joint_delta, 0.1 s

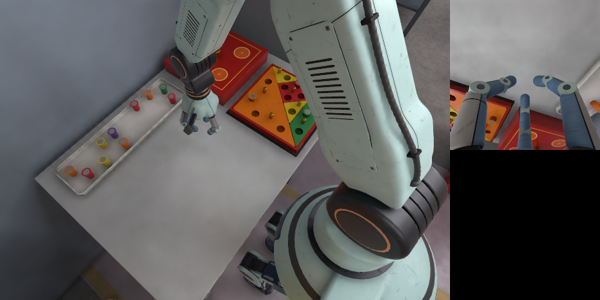R joints 8 27 120 2 25 -4, 397 -63 871, 0 -1 -100, 99 -10 0, 34, tips 0 -25 146, 21 12 147, -21 12 147. Torso joints 285. Base. Camera 84 231 1514, 30 -37 -88, -79 -61 -1

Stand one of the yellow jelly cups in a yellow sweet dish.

R442524443492530565500t500500500i500500500m500500500 B500500500
